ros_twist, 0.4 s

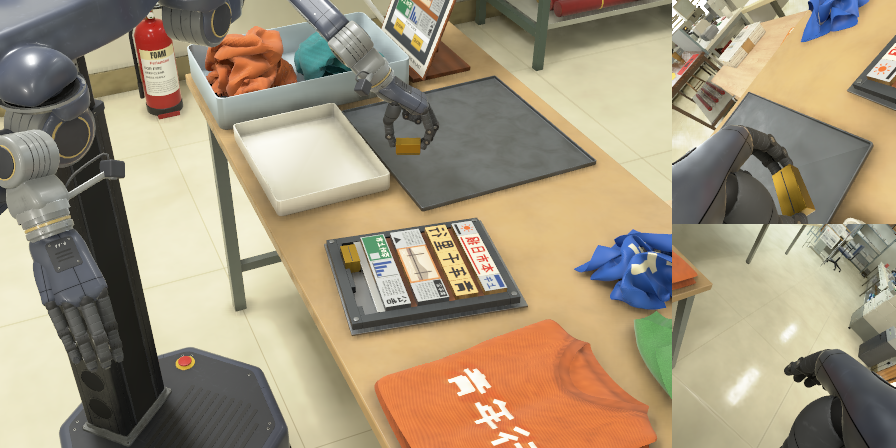R 302 -439 266, 0 0 -100, 82 -57 0, 96, tips 15 -12 123, 21 106 124, 4 106 125, -13 107 122, -28 104 102. L 426 393 98, 0 0 -100, -94 -34 0, 46, tips 15 -15 125, 24 -76 125, 6 -76 125, -11 -42 56, -22 -42 51. Base. Camera 962 -1084 1063, -35 72 -60, 91 41 -4

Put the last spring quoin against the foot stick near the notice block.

right_twist: {linear: {x: 0.000, y: 0.000, z: 0.000}, angular: {x: 0.00, y: 0.00, z: 0.00}}
right_gripper: {position: 0.096}
right_thumb: {thumb_x: 0.000, thumb_y: 0.000, thumb_z: 0.000}
right_index: {index_x: 0.000, index_y: 0.000, index_z: 0.000}
right_middle: {middle_x: 0.000, middle_y: 0.000, middle_z: 0.000}
right_ring: {ring_x: 0.000, ring_y: 0.000, ring_z: 0.000}
right_little: {little_x: 0.000, little_y: 0.000, little_z: 0.000}
left_twist: {linear: {x: 0.045, y: -0.275, z: 0.000}, angular: {x: 0.01, y: -0.01, z: -0.90}}
left_gripper: {position: 0.031}
left_thumb: {thumb_x: 0.000, thumb_y: 0.000, thumb_z: 0.000}
left_index: {index_x: 0.000, index_y: 0.000, index_z: 0.000}
left_middle: {middle_x: 0.000, middle_y: 0.000, middle_z: 0.000}
left_ring: {ring_x: 0.000, ring_y: 0.000, ring_z: 0.000}
left_little: {little_x: 0.000, little_y: 0.000, little_z: 0.000}
cmd_vel: {linear: {x: 0.000, y: 0.000}, angular: {z: 0.000}}
